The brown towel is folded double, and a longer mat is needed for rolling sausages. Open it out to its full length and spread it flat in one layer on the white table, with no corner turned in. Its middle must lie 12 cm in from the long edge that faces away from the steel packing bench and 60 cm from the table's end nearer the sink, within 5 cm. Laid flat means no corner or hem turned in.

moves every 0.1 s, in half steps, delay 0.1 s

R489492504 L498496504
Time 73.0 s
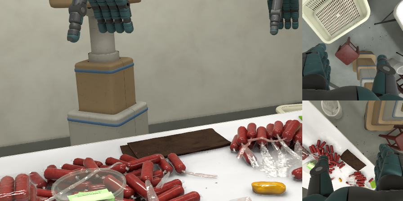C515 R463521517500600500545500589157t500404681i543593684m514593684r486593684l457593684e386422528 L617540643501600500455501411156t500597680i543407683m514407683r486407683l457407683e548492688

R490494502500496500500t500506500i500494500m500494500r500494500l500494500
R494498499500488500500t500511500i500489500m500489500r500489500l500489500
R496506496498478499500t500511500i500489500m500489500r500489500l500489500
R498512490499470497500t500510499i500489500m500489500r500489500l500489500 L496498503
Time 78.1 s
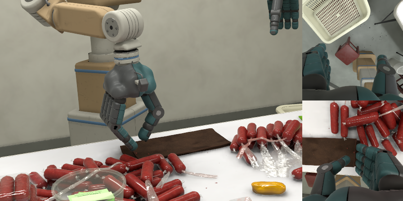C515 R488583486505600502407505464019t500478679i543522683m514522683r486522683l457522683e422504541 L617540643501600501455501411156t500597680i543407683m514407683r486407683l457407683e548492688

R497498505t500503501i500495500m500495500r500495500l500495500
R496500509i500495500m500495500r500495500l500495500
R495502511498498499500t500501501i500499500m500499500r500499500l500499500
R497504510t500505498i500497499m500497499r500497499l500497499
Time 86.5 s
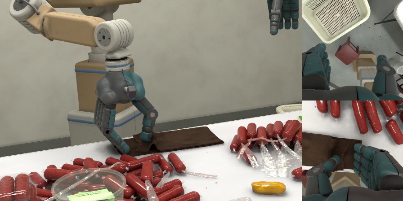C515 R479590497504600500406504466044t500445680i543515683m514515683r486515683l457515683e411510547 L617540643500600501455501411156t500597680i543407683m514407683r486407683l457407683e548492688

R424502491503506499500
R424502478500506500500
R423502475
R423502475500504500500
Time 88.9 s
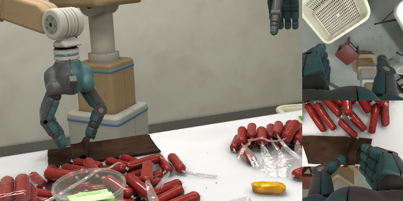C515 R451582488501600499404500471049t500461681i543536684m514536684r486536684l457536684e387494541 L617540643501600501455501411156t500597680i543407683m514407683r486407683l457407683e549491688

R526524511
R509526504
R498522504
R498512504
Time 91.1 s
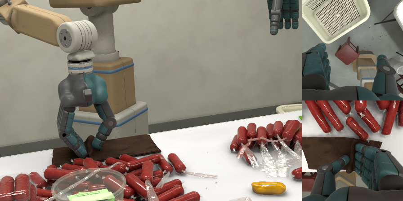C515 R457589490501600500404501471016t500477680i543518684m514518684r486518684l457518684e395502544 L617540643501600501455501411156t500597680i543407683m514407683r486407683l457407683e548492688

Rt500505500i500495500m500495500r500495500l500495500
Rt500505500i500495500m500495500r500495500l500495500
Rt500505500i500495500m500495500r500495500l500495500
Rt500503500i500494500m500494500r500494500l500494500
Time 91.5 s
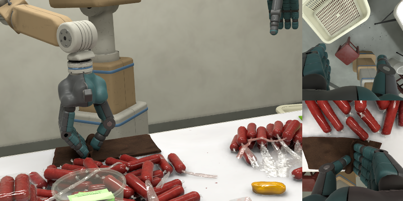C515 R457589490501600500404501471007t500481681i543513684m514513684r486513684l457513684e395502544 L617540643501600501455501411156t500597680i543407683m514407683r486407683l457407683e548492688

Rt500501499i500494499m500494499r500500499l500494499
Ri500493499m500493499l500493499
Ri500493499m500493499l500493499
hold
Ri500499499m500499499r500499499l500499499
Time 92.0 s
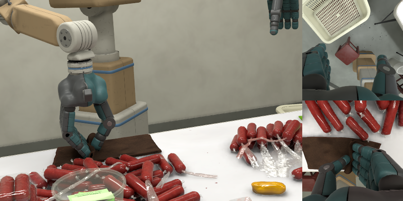C515 R457589490501600500404501471006t500478682i543509684m514509684r486509684l457509684e395502544 L617540643501600501455501411156t500597680i543407683m514407683r486407683l457407683e548492688

Rt500513495i500496498m500496498r500496498l500496498
R501494503t500522491i500492496m500492496r500492496l500492496
R501490503t500527487i500489495m500489495r500489495l500489495
R501482503
R499478502t500521490
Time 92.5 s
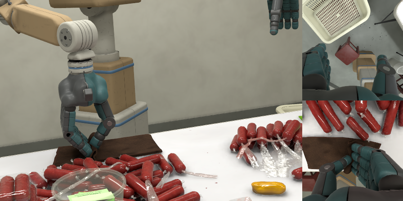C515 R457589490501600500404501471000t500484679i543507683m514507683r486507683l457507683e395502544 L617540643501600501455501411156t500597680i543407683m514407683r486407683l457407683e548492688

R501472503502500501500
R504468504
R509466504
R507470504
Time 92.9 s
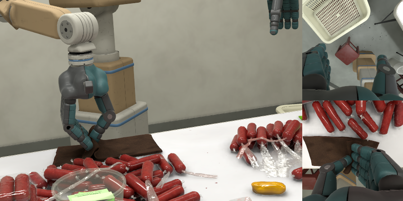C515 R458584490500600500404501471000t500484679i543507683m514507683r486507683l457507683e394500543 L617540643501600501455501411156t500597680i543407683m514407683r486407683l457407683e548492688

R507474504
R506480505
R504486504
hold
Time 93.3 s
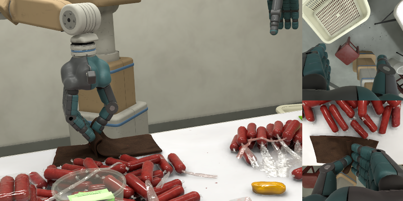C515 R460579490500600500404500471000t500484679i543507683m514507683r486507683l457507683e393498541 L617540643501600501455501411156t500597680i543407683m514407683r486407683l457407683e548492688

hold
R499496502
hold
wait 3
R506488505
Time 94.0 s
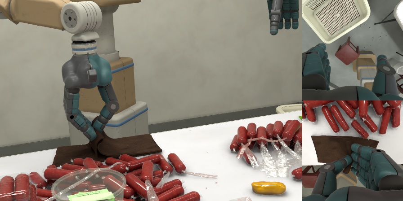C515 R460578490500600500404500471000t500484679i543507683m514507683r486507683l457507683e394498541 L617540643501600501455501411156t500597680i543407683m514407683r486407683l457407683e548492688

R516480508
R528472512497500501500
R539468515
R557468520
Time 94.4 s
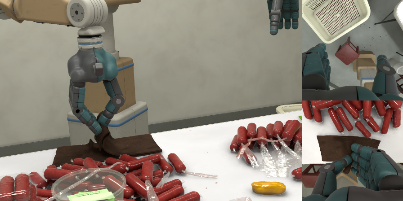C515 R465574492500600499404500471000t500484679i543507683m514507683r486507683l457507683e395498541 L617540643501600501455501411156t500597680i543407683m514407683r486407683l457407683e548492688

R569472523
R584480529501500498500
R594490531502500496500
R597496533503500495500
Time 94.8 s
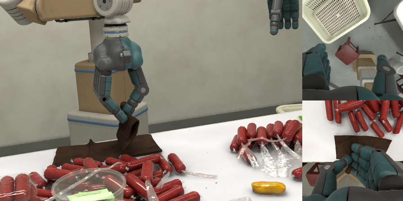C515 R482570497501600500404501471000t500484679i543507683m514507683r486507683l457507683e407503541 L617540643501600501455501411156t500597680i543407683m514407683r486407683l457407683e548492688

R599500534502500492500
R599502534502500492500
R597506533502500492500
R597510533503500490500
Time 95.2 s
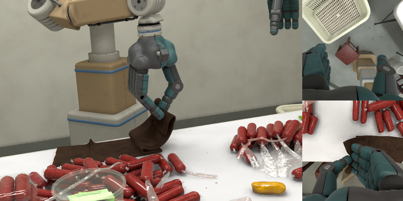C515 R504571503506600502404506471000t500484679i543507683m514507683r486507683l457507683e425509545 L617540643501600501455501411156t500597680i543407683m514407683r486407683l457407683e548492688

R593518533502500487500
R589528531503500486500
R582538528503500486500
R574536526502500487500
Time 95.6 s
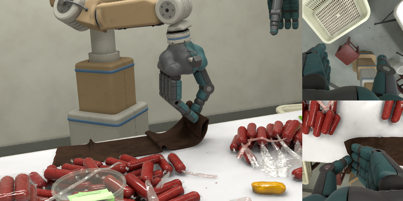C515 R525576510514599505405515471000t500484679i543507683m514507683r486507683l457506683e442511550 L617540643501600501455501411156t500597680i543407683m514407683r486407683l457407683e548492688

R563532522501500489500
R551526519500500491500
R539522515500500491500
R526516511
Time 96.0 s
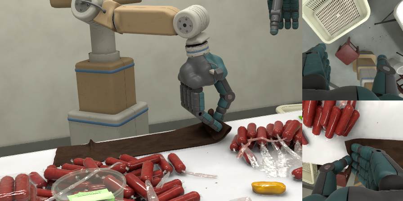C515 R539584514520598507407521471000t500484679i543507683m514507683r486507683l457506683e454510555 L617540643501600501455501411156t500597680i543407683m514407683r486407683l457407683e548492688

R516510508500502496500
R506502505
hold
hold
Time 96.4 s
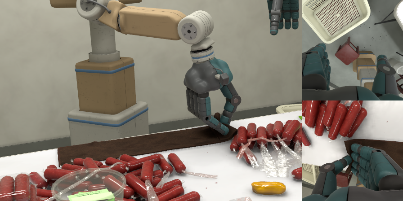C515 R543587515523597507407524472000t500484679i543507683m514507683r486507683l457506683e457509556 L617540643501600501455501411156t500597680i543407683m514407683r486407683l457407683e548492688

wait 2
Rt500520491i500492497m500492497r500492497l500492497
Rt500512495i500499499m500499499r500499499l500499499
R498494504t500499499i500509500m500509500r500509500l500509500
Rt500492501i500514501m500514501r500514501l500514501
R498496504t500490502i500513501m500514501r500514501l500513501
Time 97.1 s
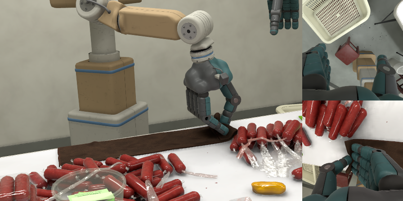C515 R543587515523597507407524472000t500484679i543509683m514509683r486509683l457509683e457509556 L617540643501600501455501411156t500597680i543407683m514407683r486407683l457407683e548492688

Rt500491502
Rt500495501m500504500r500504500
Rm500501500r500501500
hold
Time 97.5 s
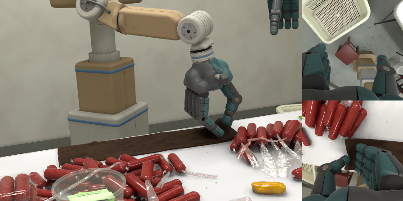C515 R543587515523597507407524472020t500476680i543522684m514522684r486522684l457522684e457509556 L617540643501600501455501411156t500597680i543407683m514407683r486407683l457407683e548492688

hold
R496492503
R495484502
R491476500
R487470500499500502500
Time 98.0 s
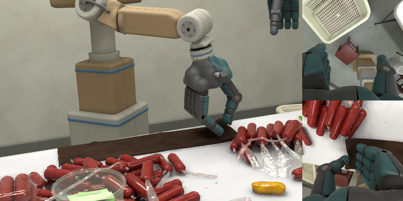C515 R543585515523597507407524472020t500476680i543522684m514522684r486522684l457522684e456509556 L617540643501600501455501411156t500597680i543407683m514407683r486407683l457407683e548492688

R485472499498500508500
R485484499496500518500
R487496498493498523500
R484504501494498521500
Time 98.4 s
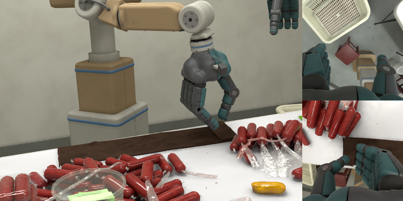C515 R539581514514599504405515471020t500476680i543522684m514522684r486522684l457522684e456509555 L617540643501600501455501411156t500597680i543407683m514407683r486407683l457407683e548492688

R482506500495500515500
R480508499
R485506499
R489502499
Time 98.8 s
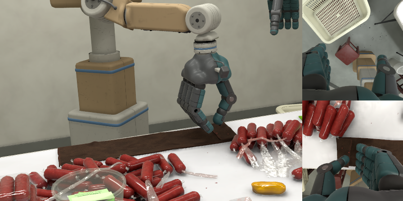C515 R536584513505600501405505471020t500476680i543522684m514522684r486522684l457522684e461507556 L617540643501600501455501411156t500597680i543407683m514407683r486407683l457407683e548492688

hold
hold
hold
R500494504t500504500i500496500m500496500r500496500l500496500
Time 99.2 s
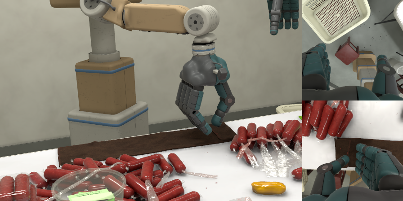C515 R535584513505600501405505471020t500476680i543522684m514522684r486522684l457522684e460507556 L617540643501600501455501411156t500597680i543407683m514407683r486407683l457407683e548492688

R502498505t500504498i500498499m500498499r500498499l500498499
R505500507t500501500i500499500m500499500r500499500l500499500
R505502507499500502500t500503499i500499499m500499499r500499499l500499499
R504504506t500510497i500495499m500495499r500495499l500495499
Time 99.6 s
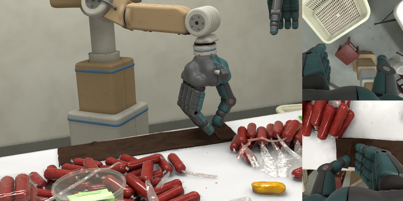C515 R537585513505600501405505471016t500478680i543519683m514519683r486519683l457519683e461507556 L617540643501600501455501411156t500597680i543407683m514407683r486407683l457407683e548492688

R501506507t500501500i500498500m500498500r500498500l500498500
R499506506t500505499i500498500m500498500r500498500l500498500
R498504504t500497502i500502501m500502501r500502501l500502501
R496504503t500501500i500499500m500499500r500499500l500499500
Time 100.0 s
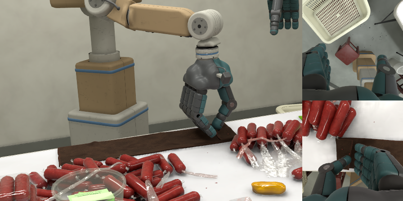C515 R537588514504600501404504471009t500482679i543517683m514517683r486517683l457517683e463506557 L617540643501600501455501411156t500597680i543407683m514407683r486407683l457407683e548492688

R496506503t500497502i500500501m500500501r500500501l500500501
R498506504t500498501
R498506504
R496494504t500497501
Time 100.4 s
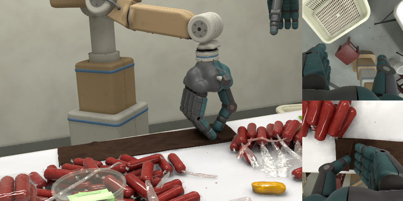C515 R538589514505600501405505471010t500482680i543517684m514517684r486517684l457517684e464506557 L617540643501600501455501411156t500597680i543407683m514407683r486407683l457407683e548492688

hold
R496498503t500497501
hold
L496496504
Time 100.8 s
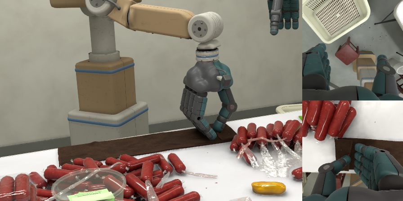C515 R538589514504600501405505471011t500480680i543517684m514517684r486517684l457517684e464506557 L617540643501600501455501411156t500597680i543407683m514407683r486407683l457407683e548492688

Rt500497501
Rl500500499
R496500503
R496502503
hold
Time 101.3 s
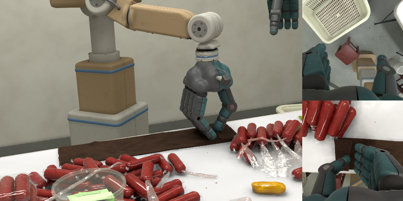C515 R537589514505600501405505471012t500479680i543517684m514517684r486517684l457517684e464506557 L617540643501600501455501411156t500597680i543407683m514407683r486407683l457407683e548492688

hold
Rl500501499
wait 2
R496502504501502498500t500498501
hold
R494502504501500498500
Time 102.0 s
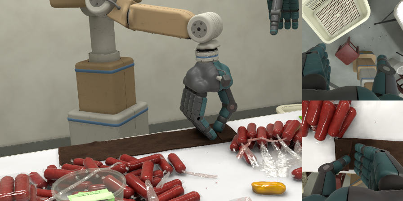C515 R538589514505600501404506471012t500480680i543517684m514517684r486517684l457517684e464506557 L617540643501600500455501411156t500597680i543407683m514407683r486407683l457407683e548492688

hold
hold
R496502504499500497500i500501500m500501500
R494504504501500494500
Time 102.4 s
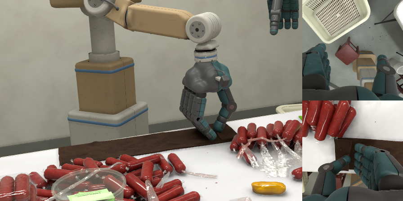C515 R537589514506600502405507471012t500479680i543517684m514517684r486517684l457517684e463506557 L617540643501600500455501411156t500597680i543407683m514407683r486407683l457407683e548492688

Rr500501500
hold
Rl500502500
hold
Rt500499501
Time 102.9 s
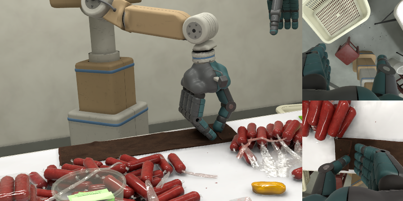C515 R537589514509600503405509471012t500479681i543517683m514517683r486517683l457517683e461507556 L617540643501600501455501411156t500597680i543407683m514407683r486407683l457407683e548492688

Rl500502500
hold
Rm500502501
R496504503501500498500t500499500i500501501r500501501
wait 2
Ri500501501r500501501
Rl500502500
hold
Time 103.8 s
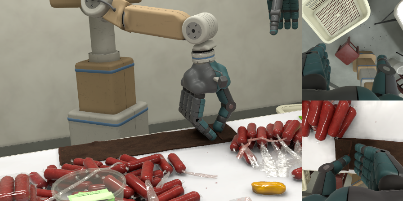C515 R537589514510599503405510471012t500479681i543517683m514517683r486517683l457517683e461507556 L617540643501600500455501411156t500597680i543407683m514407683r486407683l457407683e548492688

Rl500502500
Rt500488500l500502501
Rt500482502
Rt500475505
Rt500474503
Rt500475502
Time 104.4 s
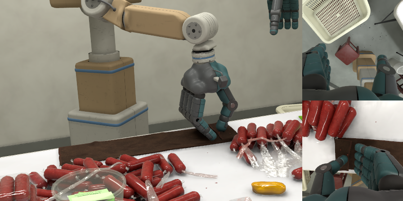C515 R537589514510599503405510471024t500467682i543517683m514517683r486517683l457517683e461507556 L617540643501600500455501411156t500597680i543407683m514407683r486407683l457407683e548492688

Rt500478501
Rt500482501
Rt500486501
Rt500488500
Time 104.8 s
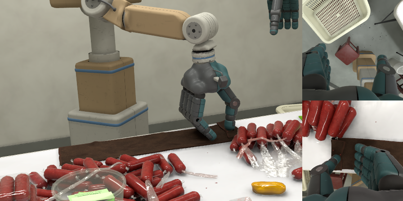C515 R537589514510599503405510471048t500443685i543517683m514517683r486517683l457517683e461507556 L617540643501600500455501411156t500597680i543407683m514407683r486407683l457407683e548492688

Rt500489500
Rt500489500
Rt500490500
Rt500491499
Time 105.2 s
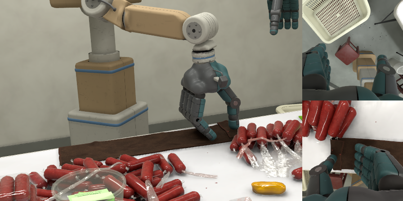C515 R537589514509600503405510471060t500431685i543517683m514517683r486517683l457517683e461507556 L617540643501600500455501411156t500597680i543407683m514407683r486407683l457407683e548492688

Rt500491499
Rt500491499
Rt500492499
Rt500492498
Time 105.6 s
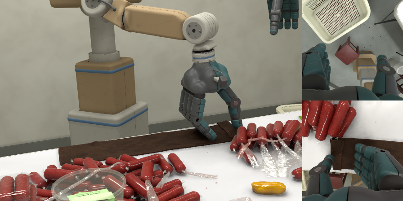C515 R537589514509600503405510471070t500422685i543517683m514517683r486517683l457517683e461507556 L617540643501600500455501411156t500597680i543407683m514407683r486407683l457407683e548492688

Rt500492498
R494504504499500497500t500492498
R494504504502500492500t500493498
R492502503504500484500t500493498i500501501r500501501
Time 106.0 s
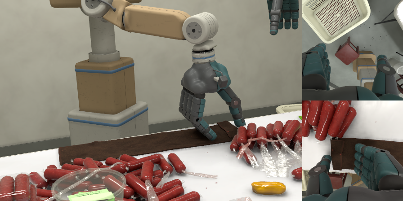C515 R537589514510599503405510471078t500413683i543517683m514517683r486517683l457517683e461507556 L617540643501600500455501411156t500597680i543407683m514407683r486407683l457407683e548492688

R490502502505500480500t500493498
R492502503504502484500t500493498
Rt500493497m500502501
R498504504501500498500t500496498
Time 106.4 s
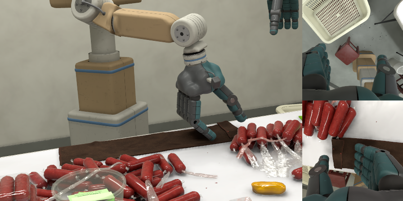C515 R537589513521598506407522472086t500405681i543517684m514517684r486517684l457517684e453510555 L617540643501600500455501411156t500597680i543407683m514407683r486407683l457407683e548492688

R498504504
hold
R498496504500500500500l500502500
Rt500499500
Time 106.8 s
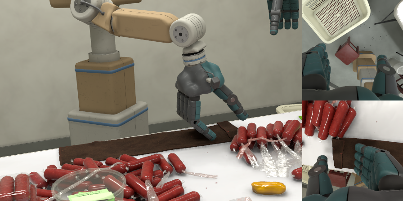C515 R537589513521598507407522472090t500402679i543517684m514517684r486517684l457517684e453510555 L617540643501600501455501411156t500597680i543407683m514407683r486407683l457407683e548492688

Rr500501501
R496496503
hold
hold
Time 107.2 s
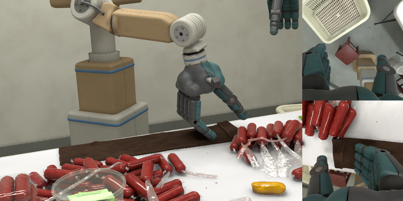C515 R537588513521598507407522472092t500400679i543518684m514518684r486518684l457518684e453510555 L617540643501600501455501411156t500597680i543407683m514407683r486407683l457407683e548492688

Rt500496497
Rt500493495
Rt500499499
Rt500505502
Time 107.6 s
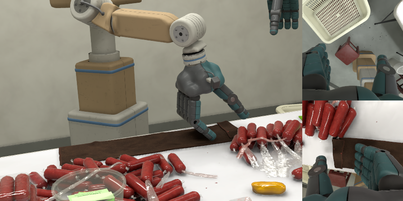C515 R537588513521598507407522472095t500398677i543518684m514518684r486518684l457518684e453510555 L617540643501600501455501411156t500597680i543407683m514407683r486407683l457407683e548492688

Rt500509504
hold
Rt500508503
Rt500507502
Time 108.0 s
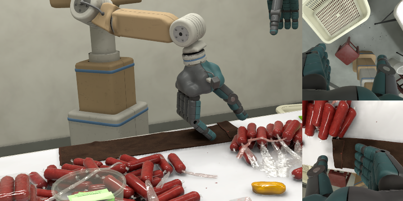C515 R537588513521598507407522472088t500404680i543518684m514518684r486518684l457518684e453510555 L617540643501600501455501411156t500597680i543407683m514407683r486407683l457407683e548492688

Rt500507502
Rt500507502
Rt500507501
Rt500507501
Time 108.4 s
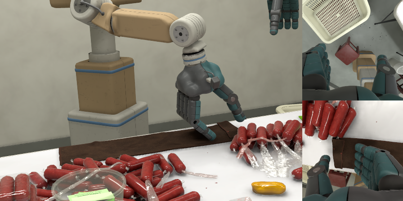C515 R537588513521598507407522472081t500411682i543518684m514518684r486518684l457518684e453510555 L617540643501600501455501411156t500597680i543407683m514407683r486407683l457407683e548492688

Rt500508501
R498498504t500508501
R498500504t500508501
R498502504t500508500
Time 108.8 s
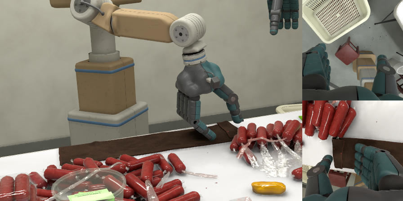C515 R537588513521598507407522472073t500420683i543518684m514518684r486518684l457518684e453510555 L617540643501600501455501411156t500597680i543407683m514407683r486407683l457407683e548492688

Rt500508500
R498504504t500508500
Rt500509499
R498504504500500500500t500509499
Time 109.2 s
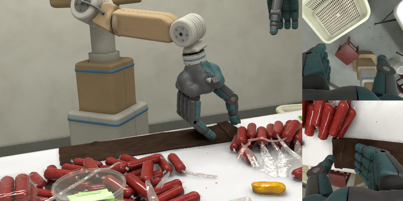C515 R537588513521598507407522472064t500428683i543518684m514518684r486518684l457518684e453510555 L617540643501600500455501411156t500597680i543407683m514407683r486407683l457407683e548492688

Rt500509499
R498504504499500502500t500509498
Rt500509498
R498504504499500502500t500508498
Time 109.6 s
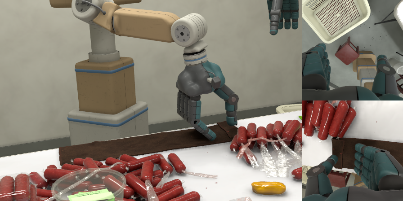C515 R537589513519598506406520472054t500438682i543518684m514518684r486518684l457518684e454510555 L617540643501600500455501411156t500597680i543407683m514407683r486407683l457407683e548492688

hold
R498504504499500502500i500501501
R498504504499500502500
R498504504498500504500
